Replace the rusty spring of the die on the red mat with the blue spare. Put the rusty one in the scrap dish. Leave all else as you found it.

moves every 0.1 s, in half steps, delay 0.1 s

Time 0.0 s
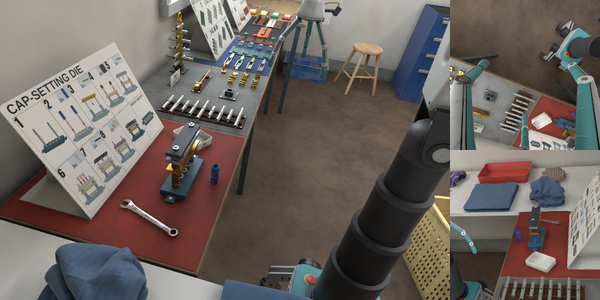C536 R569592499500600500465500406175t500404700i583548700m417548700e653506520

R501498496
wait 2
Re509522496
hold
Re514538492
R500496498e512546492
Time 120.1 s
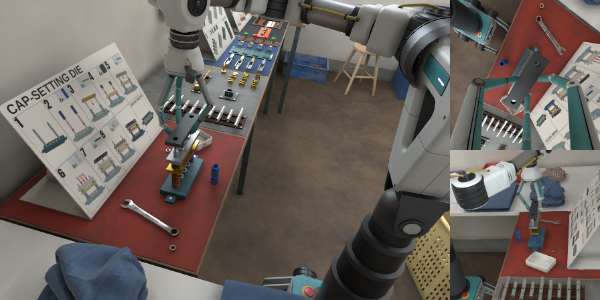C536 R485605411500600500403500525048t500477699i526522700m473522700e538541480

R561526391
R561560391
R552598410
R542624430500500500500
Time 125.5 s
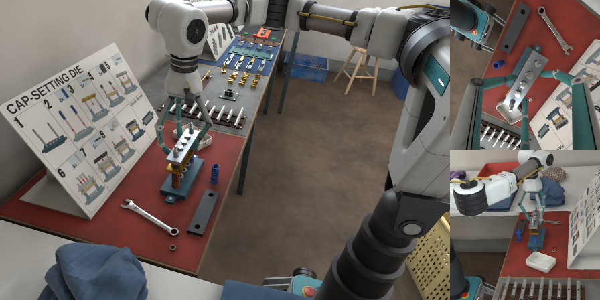C536 R484618413500600500403500524059t500475699i535522701m465522701e539548482

Rt500527491i479484495m521484495
Ri490485498m511485498
Ri499487499m503486499
Ri502487500m499486500
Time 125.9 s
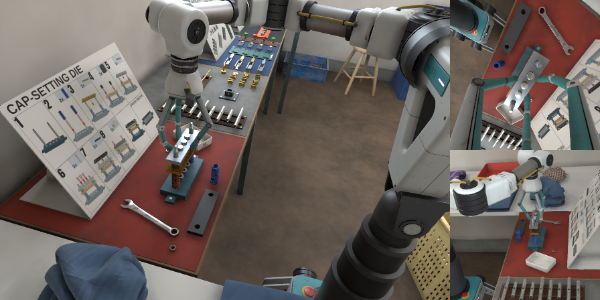C536 R484619413500600500403500524047t500476698i525521699m474521700e539548482

Ri504487500m497487500
hold
hold
R498488500
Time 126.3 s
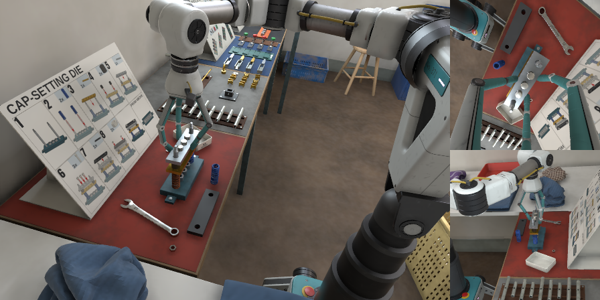C536 R484618413500600500403500524049t500476698i527522700m473522700e539548482

R498474500
R498454500
R498436498
R498434498
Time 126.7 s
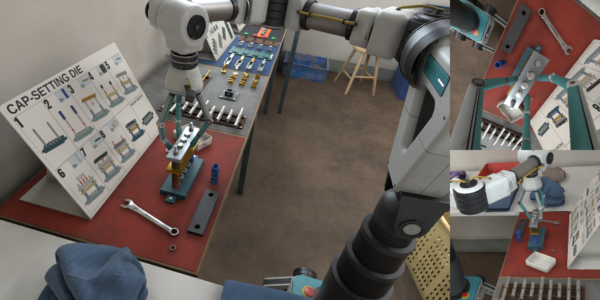C536 R484613413500600500403500524049t500476698i527521700m473522701e539546482

R498444498
R498460498
R501474496
R503482496
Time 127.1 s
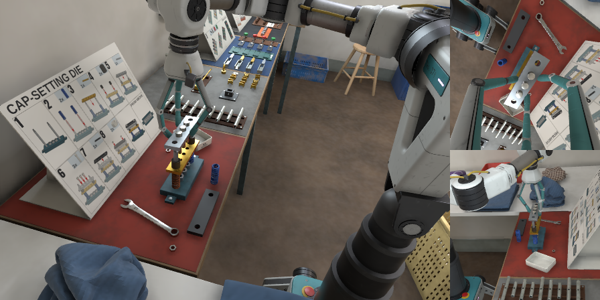C536 R483607413500600500403500525049t500477698i528522700m473522701e539542482

hold
hold
hold
R500490498
hold
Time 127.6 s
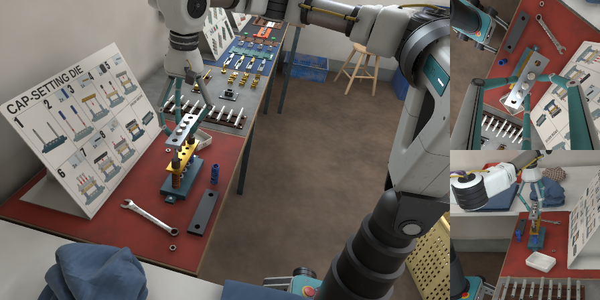C536 R484607413500600500403500524049t500477698i528522700m473522701e539542481

hold
R503494496
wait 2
R503494496
hold
R503494496
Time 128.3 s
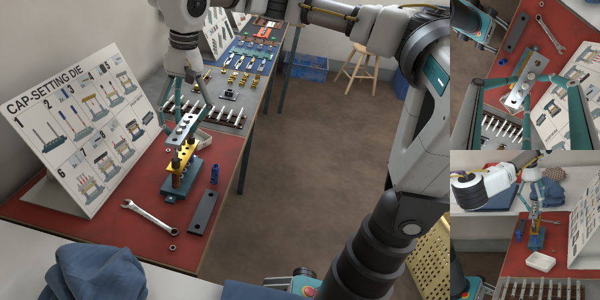C536 R484606413500600500403500524049t500477698i528522700m473522701e539542481

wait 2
R504476499
R506458501
R516430513
R531420532
